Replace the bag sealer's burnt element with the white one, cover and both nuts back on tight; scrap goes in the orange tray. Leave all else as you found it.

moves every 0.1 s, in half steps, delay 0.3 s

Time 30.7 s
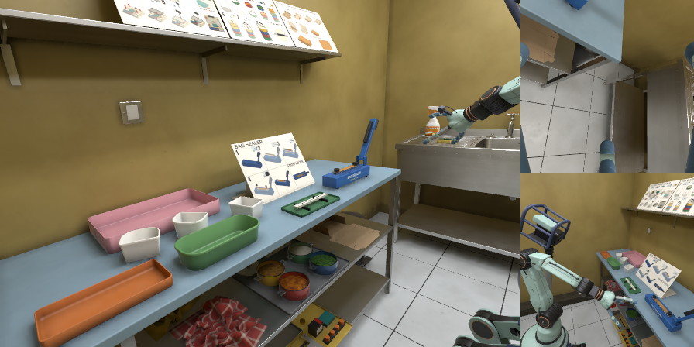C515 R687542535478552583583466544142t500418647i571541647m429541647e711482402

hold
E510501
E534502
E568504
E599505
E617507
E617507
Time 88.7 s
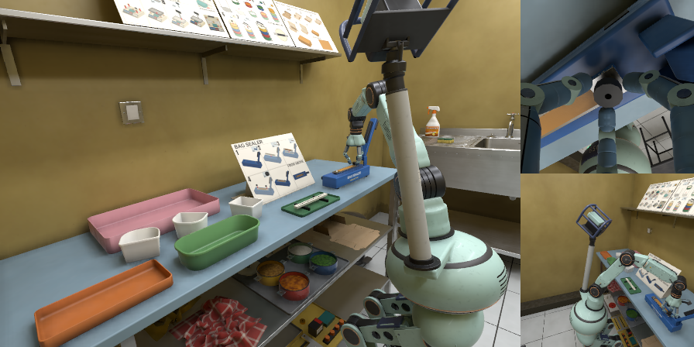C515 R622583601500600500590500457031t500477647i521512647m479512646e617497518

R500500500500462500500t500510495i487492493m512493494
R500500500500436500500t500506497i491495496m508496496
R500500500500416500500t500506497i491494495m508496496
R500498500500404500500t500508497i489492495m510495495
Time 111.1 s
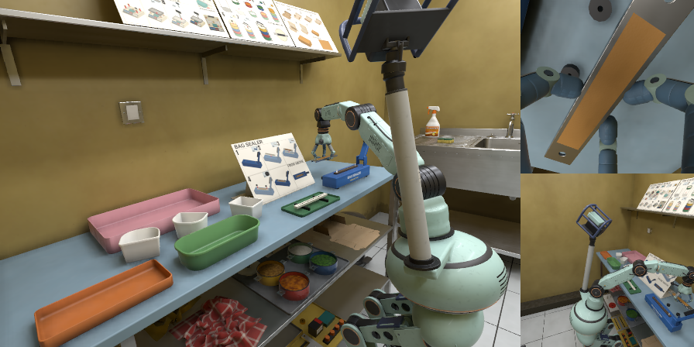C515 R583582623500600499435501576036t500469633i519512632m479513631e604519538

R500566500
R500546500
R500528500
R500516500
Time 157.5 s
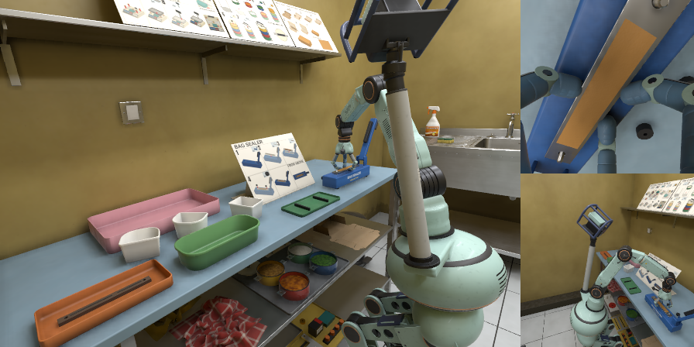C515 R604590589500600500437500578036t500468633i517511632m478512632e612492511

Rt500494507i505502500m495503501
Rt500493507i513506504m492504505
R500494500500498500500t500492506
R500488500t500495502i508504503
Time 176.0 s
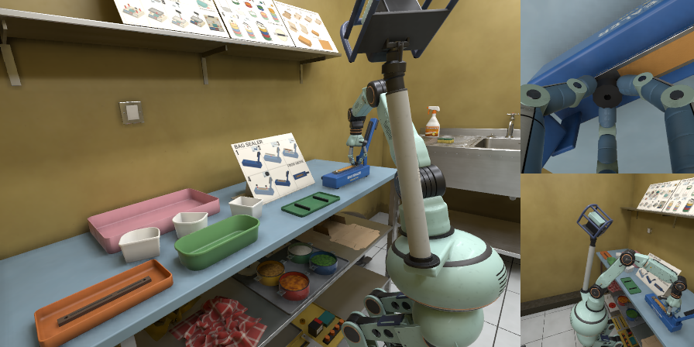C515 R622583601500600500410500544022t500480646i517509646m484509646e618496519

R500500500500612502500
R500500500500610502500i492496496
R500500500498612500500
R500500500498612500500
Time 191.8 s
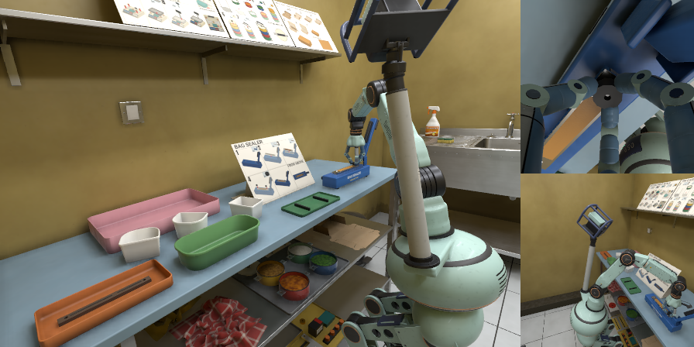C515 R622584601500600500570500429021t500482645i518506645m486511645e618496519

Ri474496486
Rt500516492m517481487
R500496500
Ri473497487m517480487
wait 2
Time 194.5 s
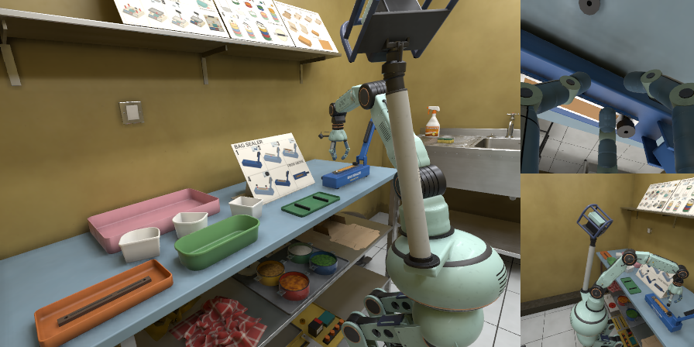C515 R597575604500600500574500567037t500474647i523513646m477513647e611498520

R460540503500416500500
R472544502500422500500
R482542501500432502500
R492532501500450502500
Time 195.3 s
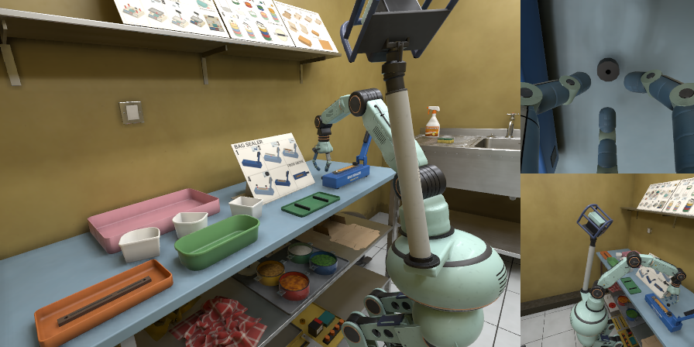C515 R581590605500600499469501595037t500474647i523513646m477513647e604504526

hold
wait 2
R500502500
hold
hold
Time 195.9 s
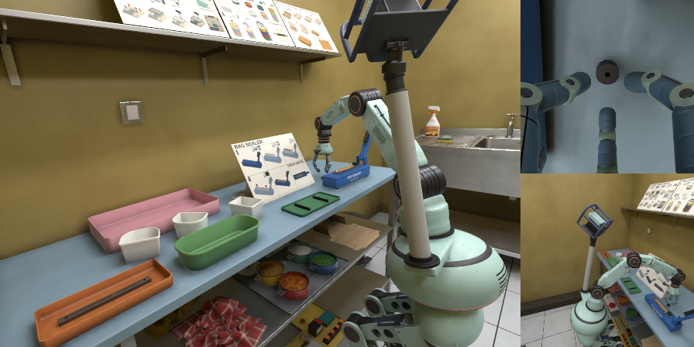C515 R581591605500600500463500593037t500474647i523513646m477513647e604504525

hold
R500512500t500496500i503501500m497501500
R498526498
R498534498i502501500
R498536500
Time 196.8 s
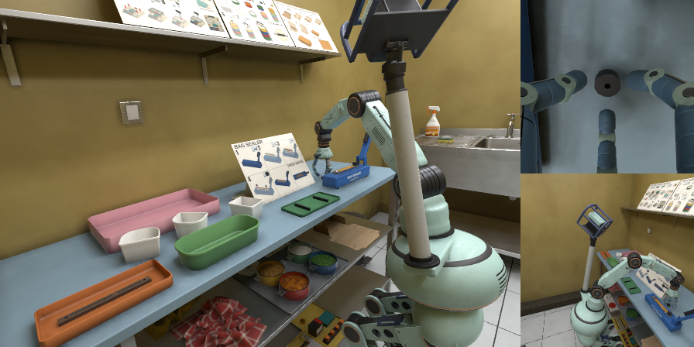C515 R581598605500600500463500593043t500470647i525514646m474514647e603506527

hold
hold
Rt500511500i491495500m509495500
Rt500507498i491495497m510495497
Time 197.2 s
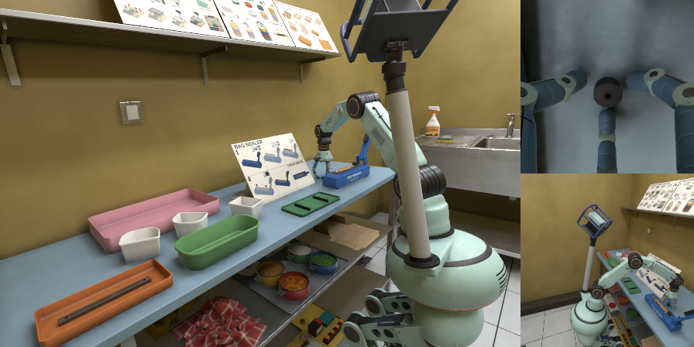C515 R581601605500600500463500593043t500470647i525514646m474514647e603507528

R498500500t500503500i497498500m504498500
Rt500502499i498499499m502499499
Rt500513495i486492493m514492493
Rt500503501i498499501m502499501
Rt500500501i499500500m501499500
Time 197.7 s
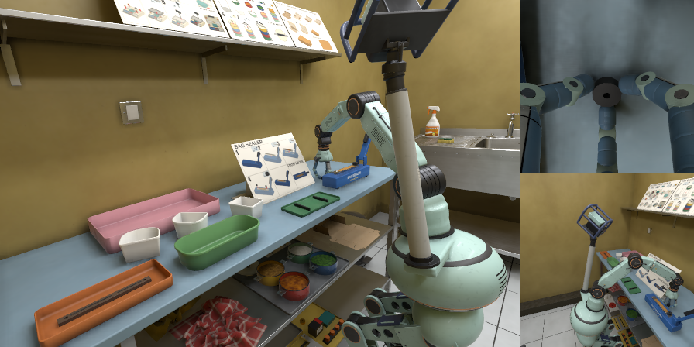C515 R581601605500600500463500593027t500477646i518510645m482510645e603507528

Rt500511495i487492493m514492492
Rt500521488i475485483m526485482
R500502500t500519489i478486485m523486484
Rt500517491i480487487m520487487
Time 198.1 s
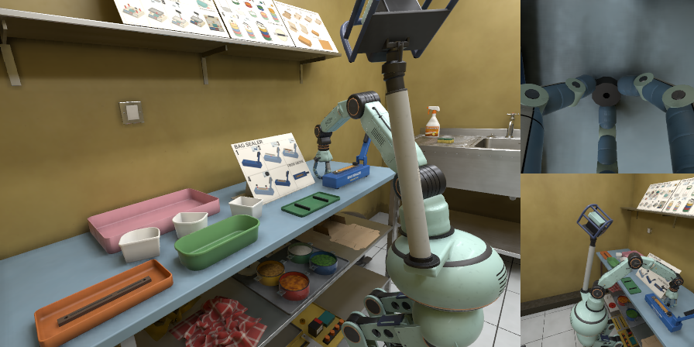C515 R580601605500600500463500593024t500479646i517510646m483510646e603507528

Rt500516492m519488488
hold
Rt500517491m520487487
R500494500
R500484500500496500500
R502476498500484500500
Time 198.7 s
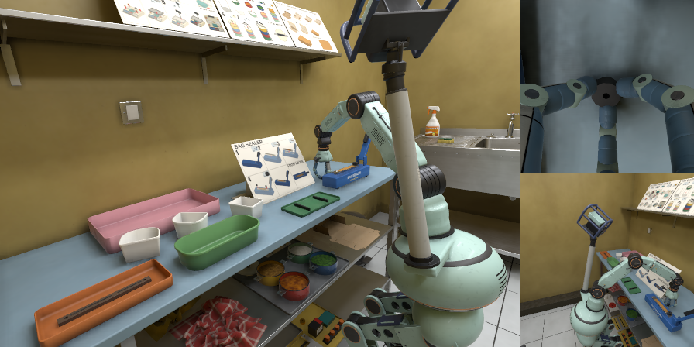C515 R580601605500600500463500593020t500481645i515509644m485509644e603507528

R502470496500464500500
R503466490500444500500
R505462482500432500500
R508460474500426500500
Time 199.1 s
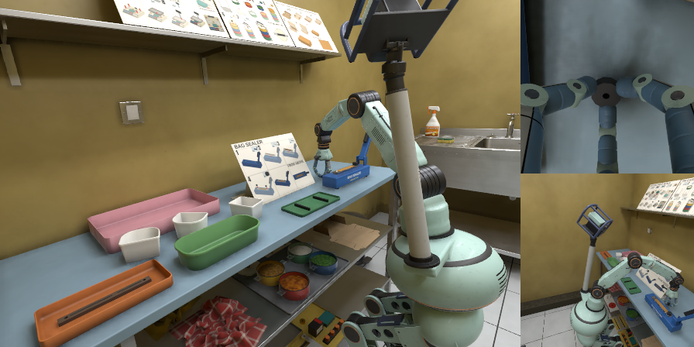C515 R581598605500600500458500591020t500481645i515509644m485509644e603506527

R510464469500422500500
R510466465500422500500
R510466463500424500500i481486487m519487488
R512464463500422498500
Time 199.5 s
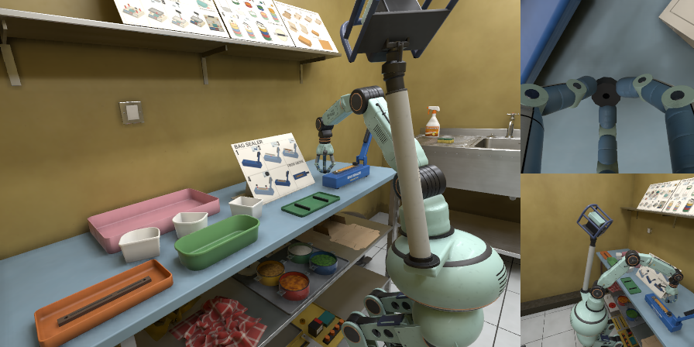C515 R582590601500600500421500562020t500481645i515509644m485509644e605501522

R512466465500422498500
R510466465498422500500
R510464463498422500500
R510466463500422500500
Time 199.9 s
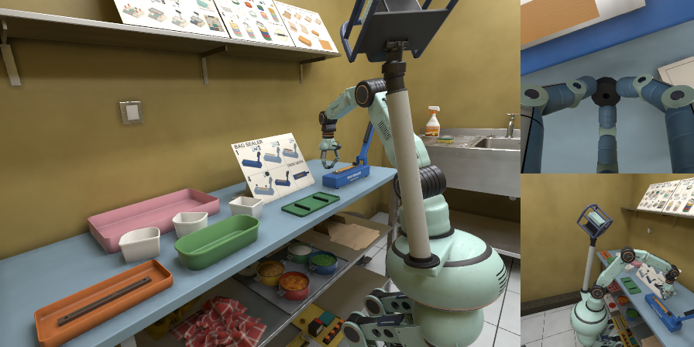C515 R584583593500600501400500507020t500481645i515509644m485509644e607495513

R510466465500422500500
R512466465500422500500
R512466465500424498500
R510470465500422498500
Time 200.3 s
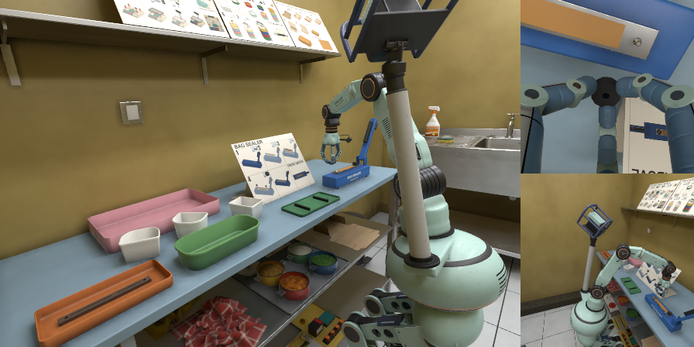C515 R586576585500600500413500451020t500481645i515509644m485509644e609490505

R508480468500422500500
R505496478498426500500
R505518488498436500500
R502528496500452500500
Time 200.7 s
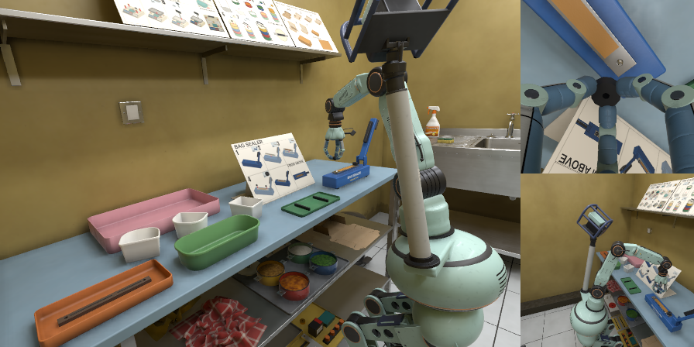C515 R589568577500600500455500411020t500481645i515509644m485509644e612486496

R500528498500478500500
R500520500500494500500
hold
R500502500
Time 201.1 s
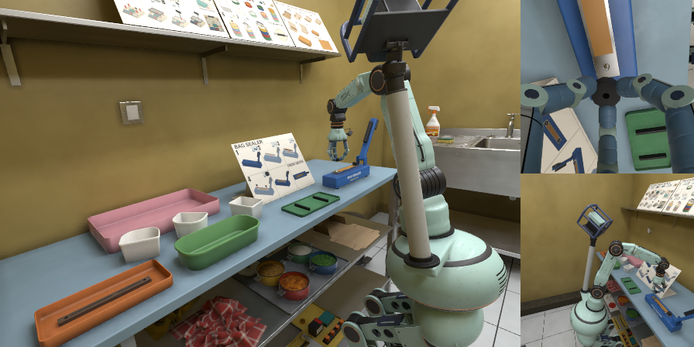C515 R590571574500600500501500400020t500481645i515509644m485509644e612485494

Ri482485487m518486488
hold
R500504500
R500512500t500519490i481486487m519487488
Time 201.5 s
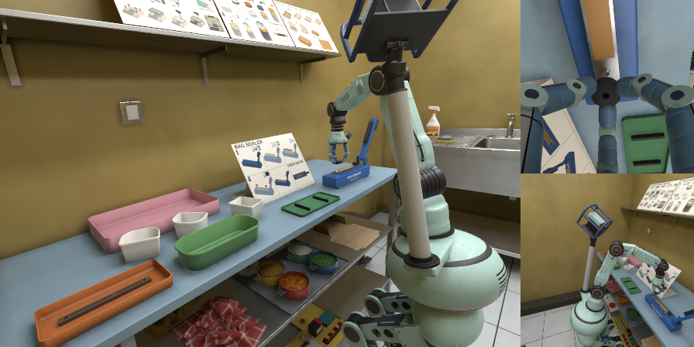C515 R590573574500600500504500400020t500481645i515509644m485509644e612485495

R498522498
R498530498
R500530498
R500524500
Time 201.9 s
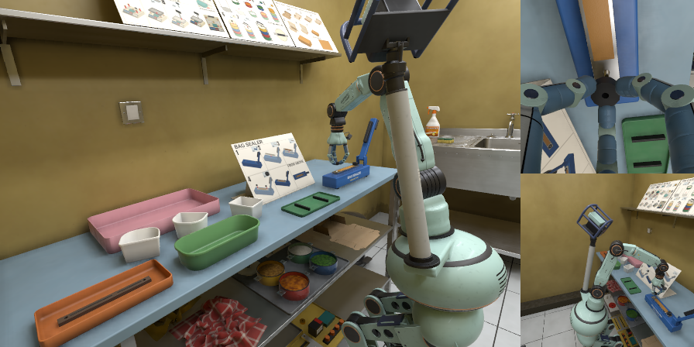C515 R590575574500600500504500400020t500480645i515508644m485508644e612485495

R500518500
R500514500
R500510500
hold
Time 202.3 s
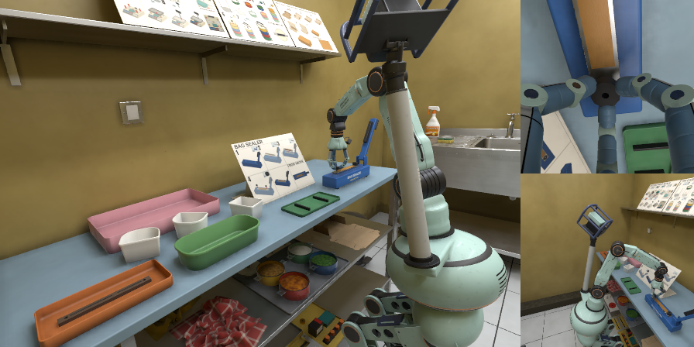C515 R590581574500600500504500400020t500480645i515508644m485508644e611486497

hold
R498502500500532500500
R500502500500566500500
R500502500500590500500i481485487m518485488
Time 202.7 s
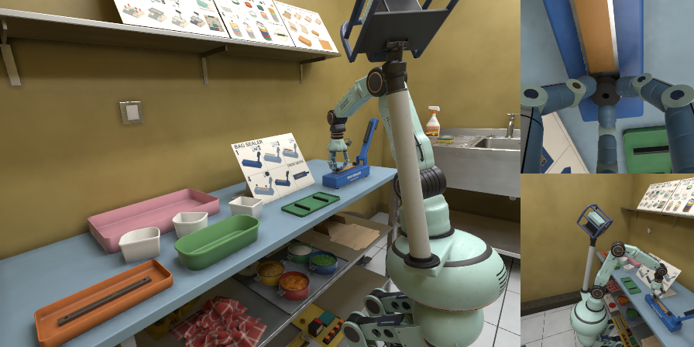C515 R590583574500600500504500400020t500480645i515508644m485509645e611486497

R500502500498600500500
R500502500498606500500
R500502500500604500500
R502502500500604500500
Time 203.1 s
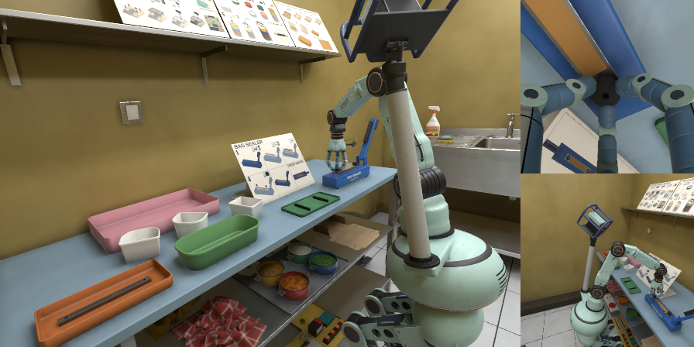C515 R590583574500600500455500411020t500480645i515508644m485508645e611486497

R502502500498608500500
R502502498498606500500
R502502498500606500500
R502502498500604502500
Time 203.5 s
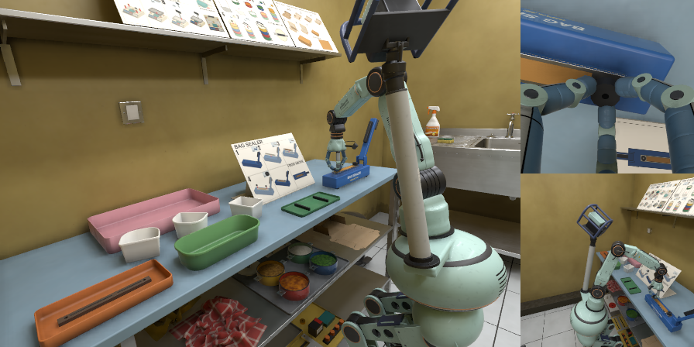C515 R590583574500600501405500469020t500480645i515508644m485508645e611486497

R502502498498604502500
R502502496498606500500
R502502496498608500500
R502502496498606500500
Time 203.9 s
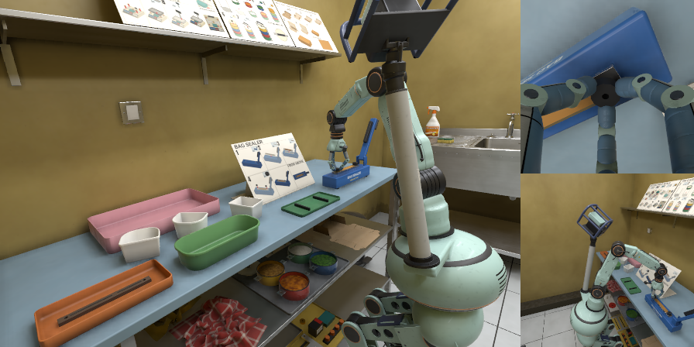C515 R590583574500600501410500545020t500481645i515509644m484508645e611486497

R500502496498606500500
R500502496500606500500
R500502496500606500500i483484488m519485487
R500502496500604500500
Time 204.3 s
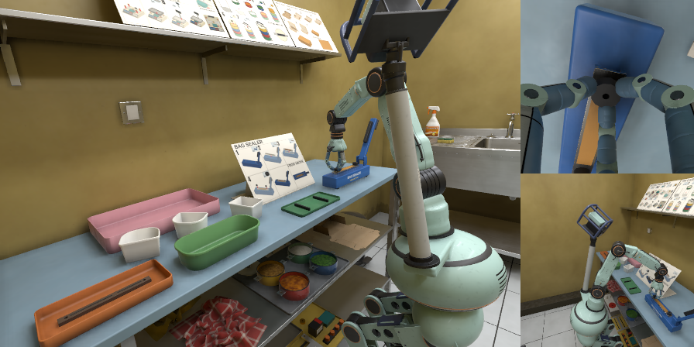C515 R590583574500600500468500595020t500481645i515509644m484509645e611486498

R498502496498606502500
R498502496500606502500
R498502496500606500500
R498502498498606500500
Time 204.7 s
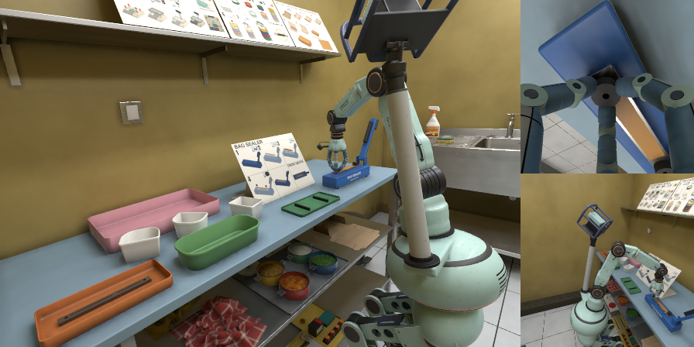C515 R590583574500600500545500589020t500481645i515509644m485509645e611486498

R496502498498606500500
R496502498500604500500
R496502500500602500500
R496502500500596500500
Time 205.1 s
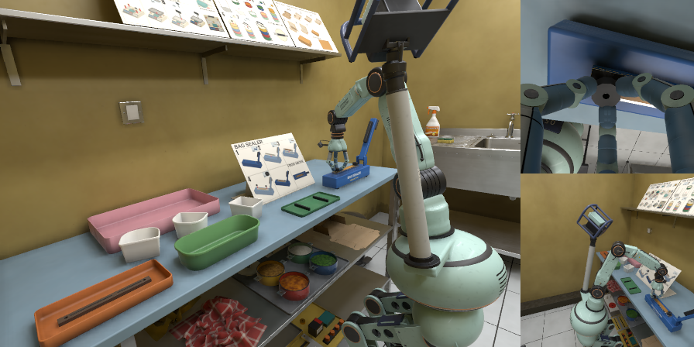C515 R590583574500600500595500531020t500481645i515508645m485509645e611486498

R498502500500580500500
R498502500500546500500
R498502502500518500500
hold
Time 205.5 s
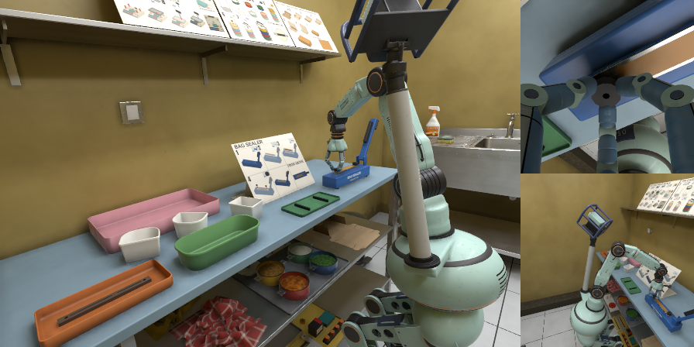C515 R590583574500600500592500460020t500481645i516508645m485509645e611486497

hold
R498502502500496500500t500510496i491492495m509492495
R498502502500488500500t500501500i499500500m501500500
R498502502500464500500t500498500i502501500m498501500
R498502502500436500500t500496500i504501500m497502500
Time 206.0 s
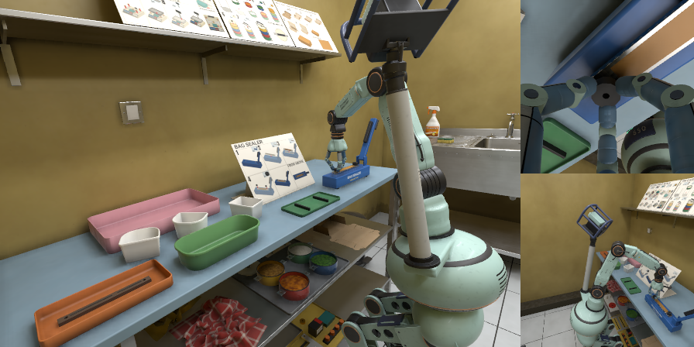C515 R590583574500600500585500448020t500481645i516508645m485509645e611486497

R498502500500412500500
R498500500500400500500t500498500
R500500500500396500500i501500500m498501500
R500500500500398500500t500499501i502502501m497502501
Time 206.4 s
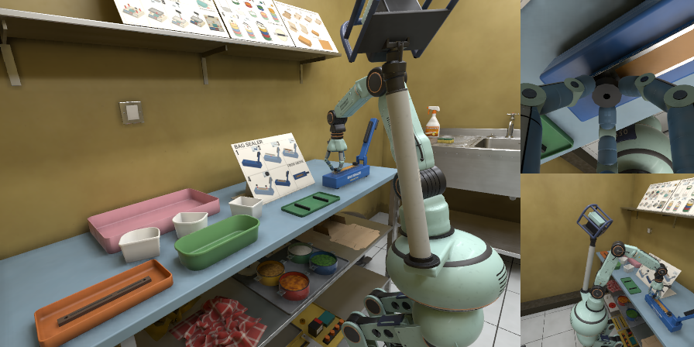C515 R590583574500600500596500472026t500478645i518511645m483510645e611486498

R500500500500398502500t500498501i503502501m497502501
R500500500500398502500m497501501
R502500500500396500500t500498501i502502501
R500500500500396500500m498501500
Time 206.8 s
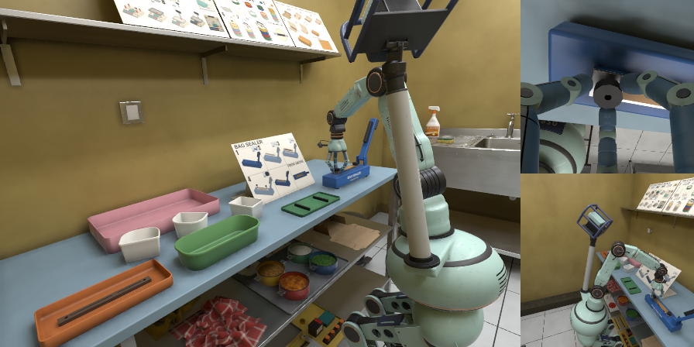C515 R590583574500600500588500547031t500476645i520511645m480512645e611486498

R500500500500396500500
R500500500502394500500m499501500
R500500500502398500500i501500500
R500498500500398500500
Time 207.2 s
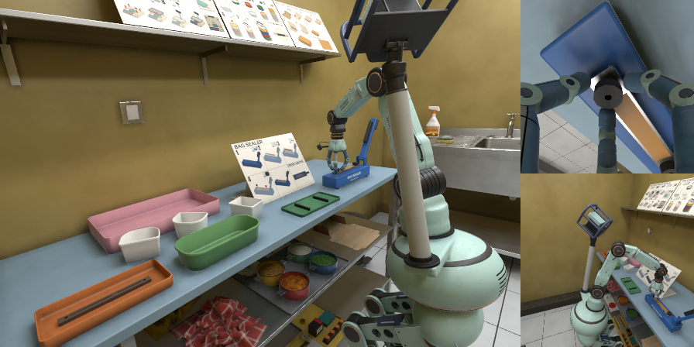C515 R590583574500600500531500595036t500474647i523513646m478513646e611486498

R500500502500396500500
R500500502500396500500
R500500500500396500500
R500500498500396500500
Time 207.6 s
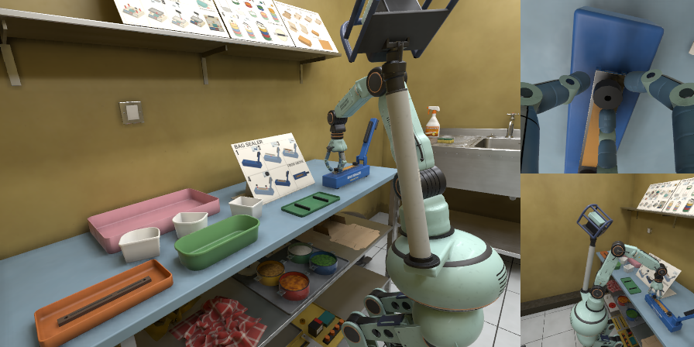C515 R590583574500600500455500589038t500473647i523513647m477514646e611486497

R500500500500396500500
R500500500502396500500
R500500500502396500500
R500500500500396500500
